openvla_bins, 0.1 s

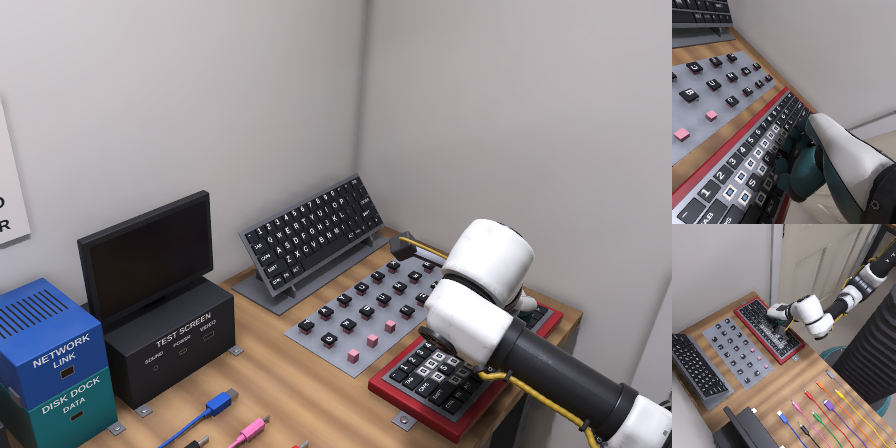R 183 161 801, -6 87 49, 51 -40 76, 5, tips 18 32 107, 18 59 108, 7 44 67, -10 41 59, -21 40 54. Base. Camera 1360, 5 -87 -49

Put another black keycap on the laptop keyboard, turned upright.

129 130 128 128 134 131 0 128 128 128 128 128 128 128 128 128 128 128 128 128 128 128 128 128 128
